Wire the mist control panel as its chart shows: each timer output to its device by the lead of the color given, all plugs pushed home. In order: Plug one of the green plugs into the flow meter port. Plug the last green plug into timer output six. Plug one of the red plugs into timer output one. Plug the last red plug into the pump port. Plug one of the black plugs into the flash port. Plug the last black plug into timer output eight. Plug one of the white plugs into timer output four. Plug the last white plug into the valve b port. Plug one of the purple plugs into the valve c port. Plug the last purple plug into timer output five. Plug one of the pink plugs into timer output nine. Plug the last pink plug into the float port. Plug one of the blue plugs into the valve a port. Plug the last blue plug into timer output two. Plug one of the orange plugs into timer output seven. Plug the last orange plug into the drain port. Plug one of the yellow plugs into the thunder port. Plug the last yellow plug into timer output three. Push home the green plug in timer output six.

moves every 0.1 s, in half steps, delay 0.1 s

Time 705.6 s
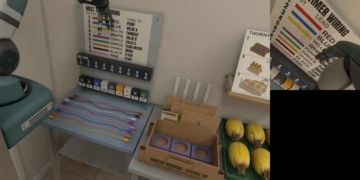C530 R468566514501600500533500594096t515488623i521606624m504606625e435475410

hold
B501500494
B504500479
R502500500 B508500461
R506502501 B511500450
B512499448
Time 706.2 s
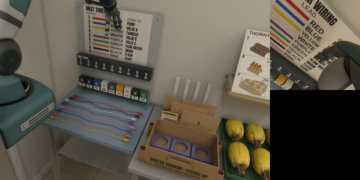C530 R486566510501600500542500591096t515488623i521606624m504606625e442475410

B510500454
B506500470
hold
R496498499
hold
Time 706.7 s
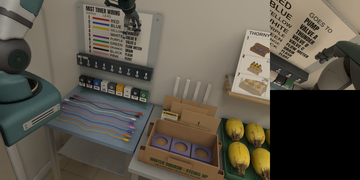C530 R502566505500600500551500586096t515488623i521606624m504606625e449475410

hold
hold
hold
hold
hold
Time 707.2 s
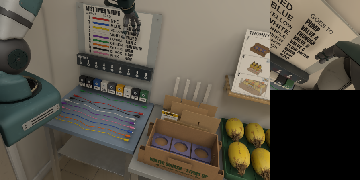C530 R501566505501600500551500586096t515488623i521606624m504606625e449475410

Ri499500500m500490500
Ri497500500m500466493
Ri495500500m501446471
Ri495500500m502452457
Rm502475463
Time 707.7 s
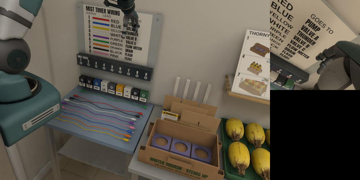C530 R501566505501600500551500586075t515488623i516605624m505551597e449475410

hold
Rm500498493
Rm500500495
Rm500500496
R500506500
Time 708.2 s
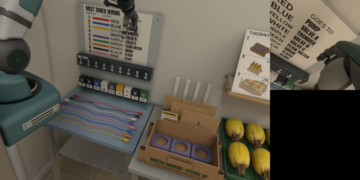C530 R501566505501600500551500586072t515488623i515605624m506544576e449475410

R500516500e500516500
R500526500e499528498
R500532500e499536498
R500540500e500540500
R500548500e501544502
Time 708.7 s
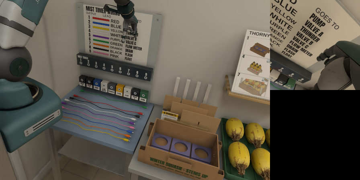C530 R501573505501600500551500586072t515488623i515605624m506544575e449481410

R500550500e501544504
R500548500e501542502
R500544500e501542502
R500540500e500542500
R500540500e500542500
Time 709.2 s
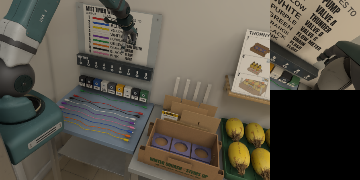C530 R501586505500600500551500586072t515488623i515605624m506544575e449493411

R500538500e500540500
R500536500e500538500
R502540499e500538500
R502540499e500540500
R500540500e500540500
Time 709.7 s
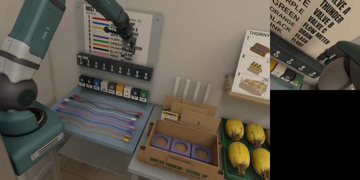C530 R501598505501600500551500586072t515488623i515605624m506544575e449506411

R500538500e500540500
R500540500e500540500
R500540500e500540500
R500536500e499538498
R500538500e500538500
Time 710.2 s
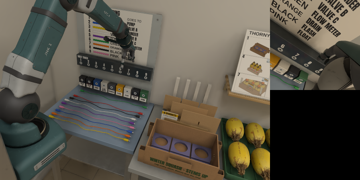C530 R501609506500600500551500586072t515488623i515605624m506544575e449517411

R500538500e500538500
R500538500e500538500
R500536500e499538498
R499538498e500540500
R500538500e499540498
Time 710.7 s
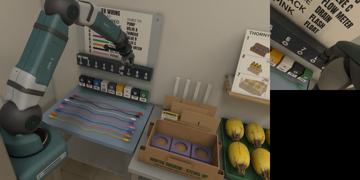C530 R501620505500600500551500586072t515488623i515605624m506544575e449528411

R500532500e499538496
R500522500e499530496
R500510500e499516498
hold
hold
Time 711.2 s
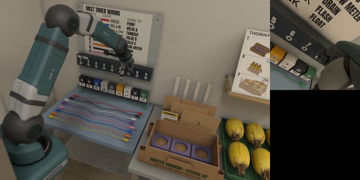C530 R501624506501600500551500586072t515488623i515605624m506544575e449534410

hold
hold
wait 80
R506512498499496496500
R513524495497490492500
R523540492495484487500
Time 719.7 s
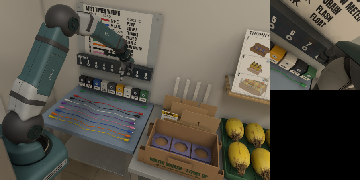C530 R502626505502600499550500587072t515488623i515605624m506544575e449534411

R528552490491480482500
R532560488491476480500
R534566488490476478500
R536566487490476478500
R536564487490476478500
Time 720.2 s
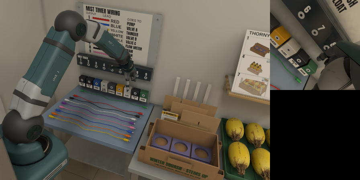C530 R510640503519598494532500595072t515488623i515605624m506544575e454539415

R536564487490476478500
R534566488490476478500
R533564490490476478500
R531562493488476479500
R528560500488474479500
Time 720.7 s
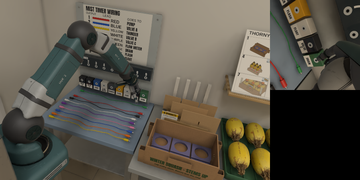C530 R521659499542590491507507600072t515488623i515605624m506544575e463550423

R522558509491476480500
R515552518491478482500
R510544522492478484500
R505534519493482488500
R503522514497490492500
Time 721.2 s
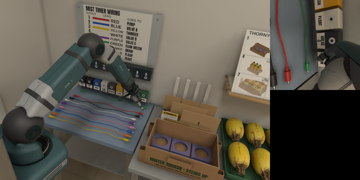C530 R526674503558581494487517598072t515488623i515605624m506544575e467561429

R501510508499496496500
hold
hold
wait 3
R502502499
R510512503
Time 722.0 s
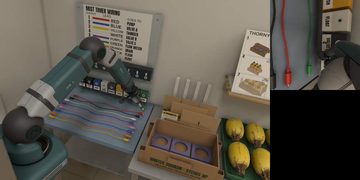C530 R527676504560580495484518597072t515488623i515605624m506544575e467563430

R517522506500502500500
R520528508
R519526506
R511520496500502500500
R503512486
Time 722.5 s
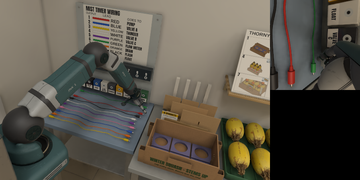C530 R531682506560580494486518597072t515488623i515605624m506544575e470569432

R496506476502502499500
R492502471
R490502467500502500500
R491498469t500505501i500494502
R494490477t500512501
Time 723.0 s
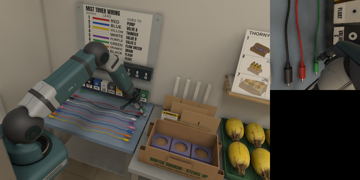C530 R530683500560579494487518598072t515488623i515606624m506544575e470566430

R496480484t500514501
R498472490t500511498
R500470494t500510492
R501482502t500513484
R503496508501502502500t500510485
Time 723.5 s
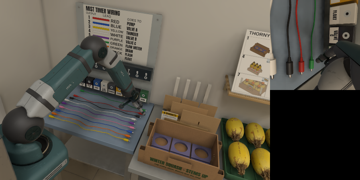C530 R528677496561579493488518598051t516506622i515600625m506544575e469560427

R503504509t501511490
R503504509t502515496
R503504509t501507498i501492502m500500499
R503504509502500499500t500504499i500496500
R502504510t500504500i500491497
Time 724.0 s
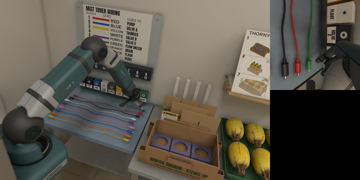C530 R529678498560580493488517598029t517525606i515596627m506544574e469562428

R502504510i500493495
R503504508501502502500t501503500i500490487m500500501
R503504508i501489484
R503504509i501490488
R502504510502500499500i501490494
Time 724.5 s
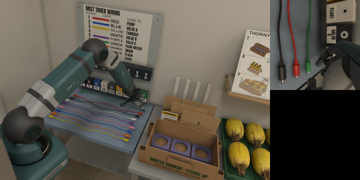C530 R530679500559580493489516598018t518529607i516580613m506544574e470564429

R502506510t499494500i501491499
R503504509t499496500i500497499m500500499
R503504509501502502500t500506497i501492497m500500497
R503504508t500503500i500495500m501500500
R503504508t500502501i500496501m500500501
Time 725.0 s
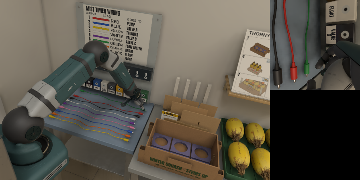C530 R531680503559581494490515598014t517527606i517569607m506544573e470566431

R502504510502500499500t500502500i500497500m500500501
R502504510t501510496i502490495m500500497
R503504509t500500499i500497499m499500500
R503504509t500496502i499503502m500500501
R503504509501502502500m500500502
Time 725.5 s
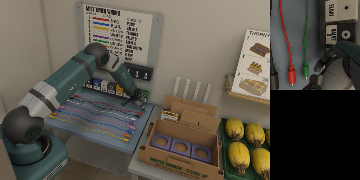C530 R532681505559581494490515598001t518535604i519559605m506543572e470569432

Rt500497501
R499500503502500499500
hold
hold
R503506503503500497500
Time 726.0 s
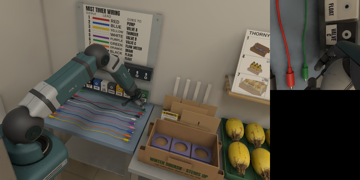C530 R532682507558581495490514599010t517529606i518564608m506543574e471570432

R504512505506498494500
R505516507509498490500
R505518509509498490500
R505522507506498494500
R503524503505500496500
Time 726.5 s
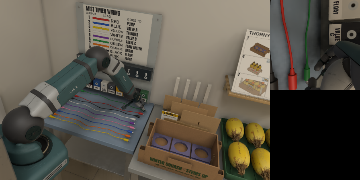C530 R533685509563577501489508599010t517529606i518564608m506543574e472574434

R501518504506502498500
R501512504508504499500
R501506504509504501500
R501502504509504501500
hold
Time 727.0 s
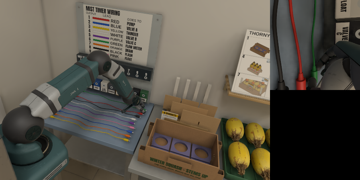C530 R534689510564577504492502600010t517529606i518564608m506543574e472577435

hold
hold
Rt500505500i500495500
hold
hold
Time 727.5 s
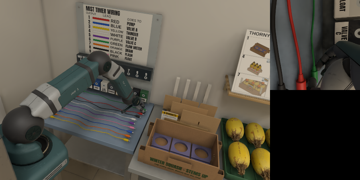C530 R534689510564576505493500600006t517532606i518562608m506543574e472578435

Ri500495500
Rt501500499i501497499
Rt501507496i502491495m500500497
R502502499500500500500t502515492i503486491
Rt502515492m500500497
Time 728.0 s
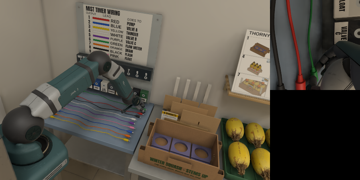C530 R534689510564577505493500600003t518533606i519558607m506543573e472578435

R500500500t501510494i501491495m500500497
Rt501507496i501494497m500500497
Rt501506496i501495497m500500497
Rm500500497
Rm500500497
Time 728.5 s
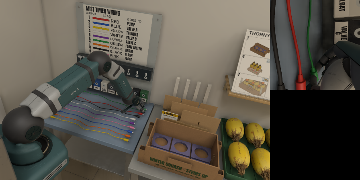C530 R534689510564577505493500600002t518534606i519558607m506543568e472578435

Rm500500497
R500488500
R501474497m500501498
R503464490500502500500t500508496i501492497
R504460482t500510495i501491496m500501499
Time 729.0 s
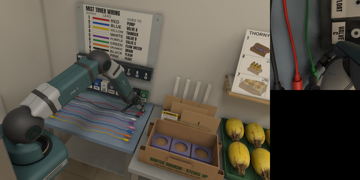C530 R534686510564576505493500600003t518534606i518558607m506544564e472574433

R505474466500504500500t500509495m500501499
R508488457500506500500t501508496i502492497
R510494452500506500500
R509494450500506500500
R509494450500506500500
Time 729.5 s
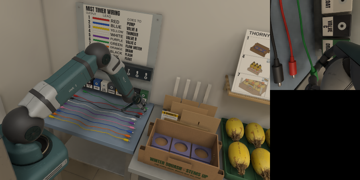C530 R535681501565576502497500600003t518534606i519558608m506545563e472567429

R508496452498506501500
R508496459498506501500
R507494468
R504482482496500499500
R502466493490494497500
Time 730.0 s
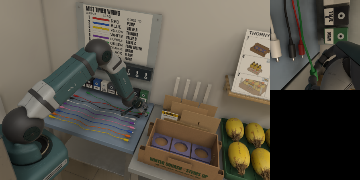C530 R537679489565576499502500600003t518534606i520558608m506545563e473562425

R494452500485488495500
R482440504481482494500
R467444510478476493500
R452456513478474493500t501509495i500492496
R438472518481472494500
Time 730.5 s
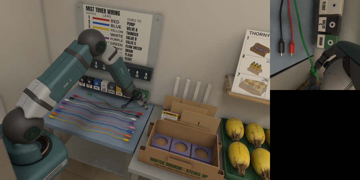C530 R533666489569573497488515598003t518534606i520558608m506545563e468552421

R425486521481470494500
R415496524483468494500
R412500526485468493500
R411502524485468495500
R413504523485468495500
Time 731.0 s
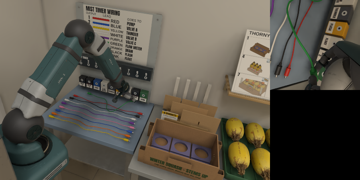C530 R513662495573568506463533587003t518534606i518558608m506545563e457546422

R413502525487468494500
R413502525485468495500t501508495i501493496
R413502525487468494500t501509495i501492496
R413502523486466492500t501511494i502490495
R415502523486466492500
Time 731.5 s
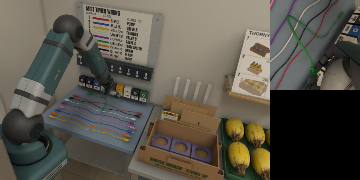C530 R487663503573564521440548564003t518534606i518558608m506545563e446544425

R415502524489468493500t501509495i501492496
R415502524489468493500
R416502526489466493500
R423504534488466491500t501511494i502490495
R435510545488468491500t502513493i503488494
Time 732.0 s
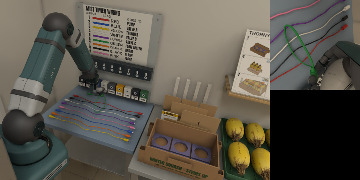C530 R464663510569562537427559536003t518534606i518558608m506545563e436544429

R464518564489474493500t502515491i503487492
R493524579491482493500t502516491i501486491
R510524579494488496500t503517489i500484489
R516518569497492497500t503518489
R515510554499496498500
